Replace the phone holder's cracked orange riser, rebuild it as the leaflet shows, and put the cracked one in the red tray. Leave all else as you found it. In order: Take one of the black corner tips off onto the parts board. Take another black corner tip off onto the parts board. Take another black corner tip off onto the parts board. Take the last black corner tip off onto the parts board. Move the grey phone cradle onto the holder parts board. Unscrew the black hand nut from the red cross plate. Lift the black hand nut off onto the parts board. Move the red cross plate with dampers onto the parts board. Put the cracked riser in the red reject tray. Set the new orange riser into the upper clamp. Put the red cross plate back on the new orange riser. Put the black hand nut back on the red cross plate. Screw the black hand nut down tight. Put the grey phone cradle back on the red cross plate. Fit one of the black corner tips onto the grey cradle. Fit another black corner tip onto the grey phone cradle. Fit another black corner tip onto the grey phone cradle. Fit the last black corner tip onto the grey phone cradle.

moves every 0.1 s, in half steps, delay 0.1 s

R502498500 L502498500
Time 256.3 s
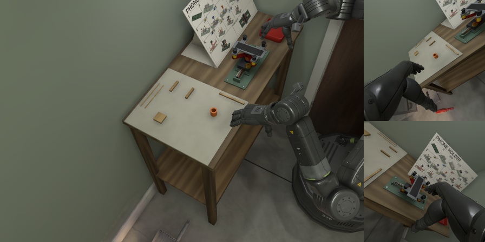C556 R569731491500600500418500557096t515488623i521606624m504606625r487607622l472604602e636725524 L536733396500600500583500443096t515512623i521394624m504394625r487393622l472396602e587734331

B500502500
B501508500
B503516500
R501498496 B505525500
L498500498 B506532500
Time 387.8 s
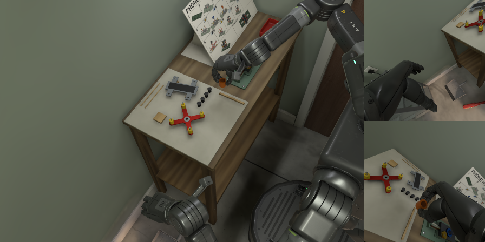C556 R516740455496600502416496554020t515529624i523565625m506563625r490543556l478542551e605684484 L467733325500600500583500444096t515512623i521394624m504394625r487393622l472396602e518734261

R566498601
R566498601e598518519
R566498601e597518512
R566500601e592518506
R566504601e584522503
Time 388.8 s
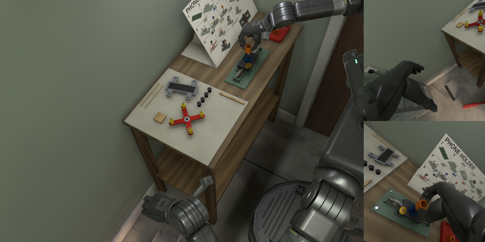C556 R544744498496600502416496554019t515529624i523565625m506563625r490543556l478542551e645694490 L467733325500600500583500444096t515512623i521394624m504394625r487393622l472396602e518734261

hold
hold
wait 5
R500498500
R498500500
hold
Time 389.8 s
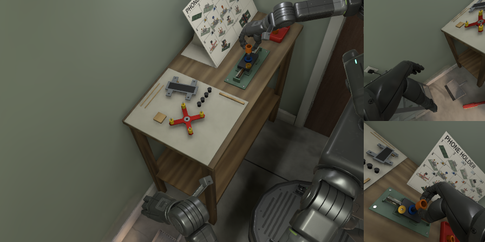C556 R544744499496600502416496554019t515529624i523565625m506563625r490543556l478542551e646694490 L467733325500600500583500444096t515512623i521394624m504394625r487393622l472396602e518734261

hold
R502498500
Rt500512497
R504502501500500502500
R506510501501500504500
R508518499501500506500
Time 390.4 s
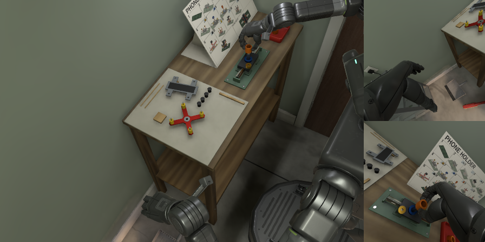C556 R544745499496600502416495554020t514529624i523564625m506563625r490543556l478542551e646695490 L467733325500600500583500444096t515512623i521394624m504394625r487393622l472396602e518734261

R506522499
R504528499
R502534500
R500538500
R500534500
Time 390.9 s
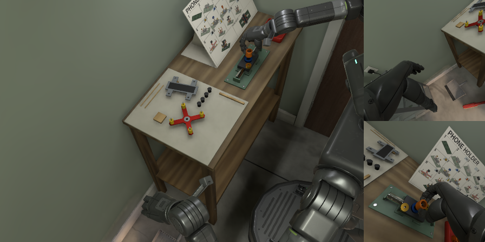C556 R545752499494600503416493554020t514529624i523564625m506563625r490543556l478542551e648697490 L467733325500600500583500444096t515512623i521394624m504394625r487393622l472396602e518734261

R500524500
hold
hold
R502498500
hold
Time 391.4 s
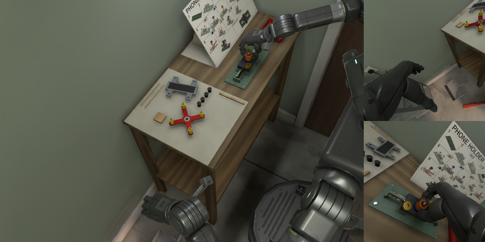C556 R545756499493600502416493554020t514529624i523564625m506563625r490543556l478542551e647699490 L467733325500600500583500444096t515512623i521394624m504394625r487393622l472396602e518734261

hold
Rt501506499i499496499m500498500
R502498500500498500500t499500500i500499500m500499500
Rt500499500i500501500m500501500
R500500500500500500500t500499500i500502500m500502500
R500500500t500498500i500502500m500502500
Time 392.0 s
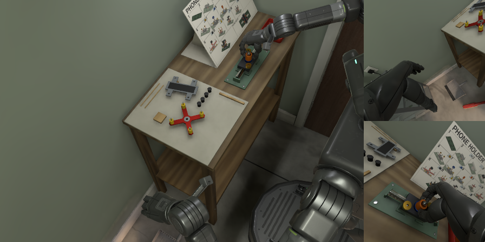C556 R545756499494600502416493553023t514527624i523566626m506565625r490543556l478542551e647699490 L467733325500600500583500444096t515512623i521394624m504394625r487393622l472396602e518734261

R500494500t500497500i500503500m500503500
R502472500t501492500i500508500m500508500r500498503l500499503
R498448498t501487500i500513500m500514500r500499503
R489424489t501484500i500516500m500517500r500498506l501498506e490470501
R475420473t500486500i500513500m500514500r500499504l500499503
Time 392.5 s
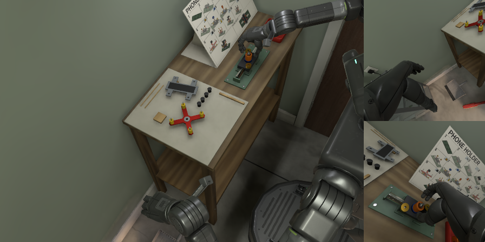C556 R545750498493600502416493554046t515516624i523578626m506577625r490542559l478541554e647698490 L467733325500600500583500444096t515512623i521394624m504394625r487393622l472396602e518734261

R450440447l500500503
R429470426498500498500r500500502l500500502
R418492415r500500502
R416498415r500500502e392472494
R418500415r500500502l501500501
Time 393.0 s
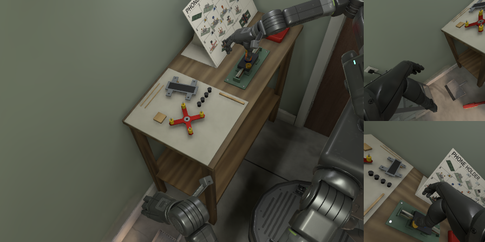C556 R530740484494600502416494554068t514505624i523588626m506588625r490541564l478540558e633691490 L467733325500600500583500444096t515512623i521394624m504394625r487393622l472396602e518734260

R418498413500500500500
R419498411
R418498413500500498500r500499501e388484464
R418498415e391484456
R418498415e395490450
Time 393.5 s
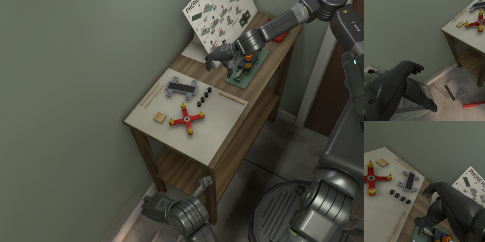C556 R509740463496600502416496554068t514505624i523588626m506588625r490540566l479540559e606686485 L467733325500600500583500444096t515512623i521394624m504394625r487393622l472396602e518734261

R420498413e400496445
R420500413500500500500e403496437
R422508415
R424522418
R431546427
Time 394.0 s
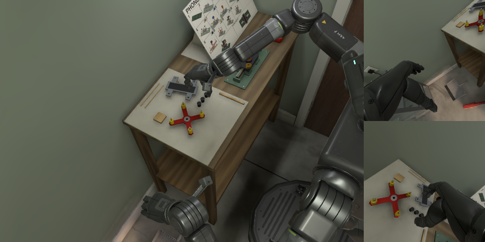C556 R489742442497600502416496554068t514505624i523588626m506588625r490540566l479540559e582685471 L467733325500600500583500444096t515512623i521394624m504394625r487393622l472396602e518734261

R441564438
R459570456e450540451
R474558470e466528463
R488534486e482516480
R499514496e489512491
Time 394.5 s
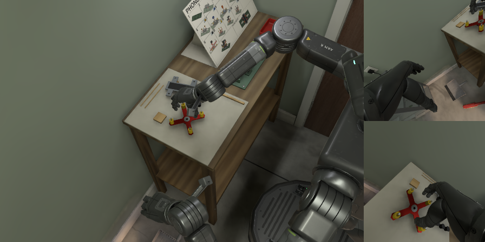C556 R477756429497600502416496554068t514505624i523588626m506588625r490540566l479540559e567693458 L466733325500600500583500444096t515512623i521394624m504394625r487393622l472396602e518734260

hold
hold
hold
hold
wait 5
R506516501t501506500i500496500m501494500
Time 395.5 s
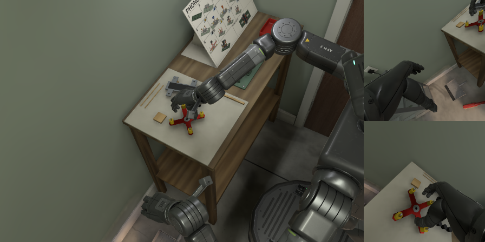C556 R477757429496600502416496554068t514505624i523588626m506588625r490540566l479540559e566694457 L467733325500600500583500444096t515512623i521394624m504394625r487393622l472396602e518734260

R506536501t501511500i500490500m501489500
R504550499t500512500i500490500m500488500
R502546498500500500500t500511500i500489500m500488500
R502528500t500510500i500488500m500489500
R504512501t500509500i500494500m500495500
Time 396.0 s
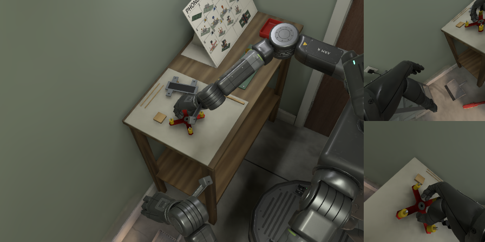C556 R477766429497600502416496554040t515519625i523574626m507573625r490540566l479540559e565699457 L466733325500600500583500444096t515512623i521394624m504394625r487393622l472396602e518734260

Rt500503499i500498499m499499499
Rt501511498i500495499m499495498r500501498l500500498
Rt502517496i500491498m499491497r500500497
Rt502519496i499490498m499490497r500500497l501500497
Rr500500497
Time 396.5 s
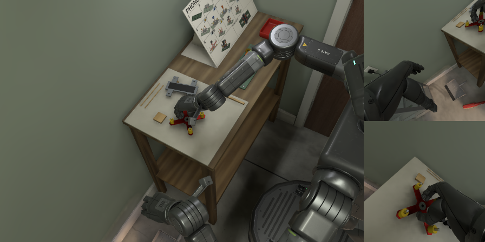C556 R477766429496600502416496554037t515520624i523573626m507572625r490540564l479540557e565700457 L467733325500600500583500444096t515512623i521394624m504394625r487393622l472396602e518734260

Rt501518496i500491498r500500497l501501498
Rr500500497l500500498
R504496502r500500497l500500498
R502474502
R504448502r500501497l500501498e504468501
R507414507e509450505
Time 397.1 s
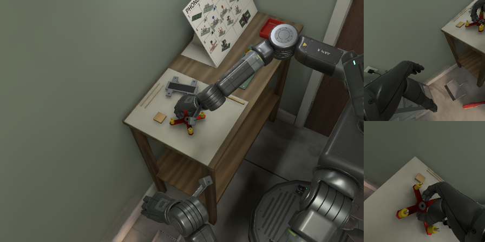C556 R477765429497600502416496554037t515520624i523572625m507572625r490540559l479540554e565700457 L466733325500600500583500444096t515512623i521394624m504394625r487393622l472396602e518734261

R516396514e519440512
R532394530r500501499l500501499
R548408548
R568440569
R578468583r499501499l500500499e578480568
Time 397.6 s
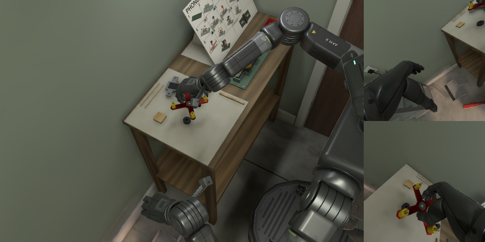C556 R483744435496600503416496554037t515520624i523572625m507572625r490541557l478542551e572687463 L467733325500600500582500443096t515512623i521394624m504394625r487393622l472396602e518734261

R585488590e588488570
R586496588e593494564
R586496588
R587498590
R587500590
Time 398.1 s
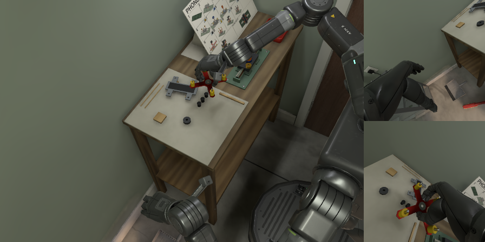C556 R502740455496600502416495554037t515520624i523572625m507572625r490542556l478542551e594684480 L467733325500600500582500443096t515512623i521394624m504394625r487393622l472396602e518734261

R587498590e606508540
R586498588e607510532
R587498590e608510526
R587496590
R586498588
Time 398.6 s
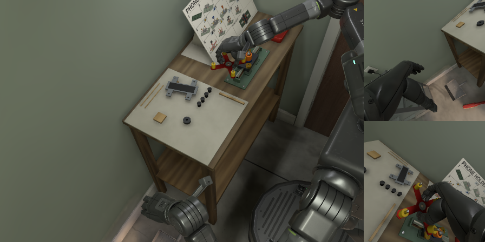C556 R523740477496600502416496554037t515520624i523572625m507572625r490542556l478542551e621688489 L466733325500600500583500444096t515512623i521394624m504394625r487393622l472396602e518734261

R586508588500500498500
R580520583
R562536566
R541544542
R520532519
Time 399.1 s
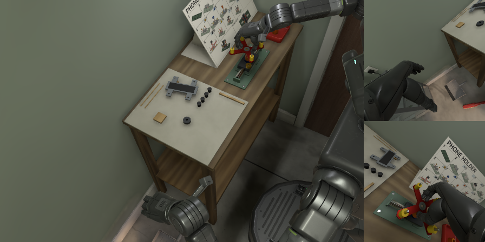C556 R542744497497600502416496554037t515520624i523572625m507572625r490542556l478542551e643694490 L467733325500600500583500443096t515512623i521394624m504394625r487393622l472396602e518734261

hold
hold
hold
hold
hold
